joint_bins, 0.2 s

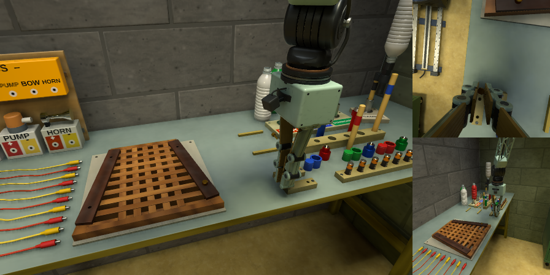R joints 52 58 93 1 29 38, 548 -658 51, 0 1 -100, 100 -2 0, 13. Torso joints 221. Base. Camera 152 -356 429, 84 -23 -50, -27 -96 -2

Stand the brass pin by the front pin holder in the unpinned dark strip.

128 128 128 128 128 128 0 128 128 128 128
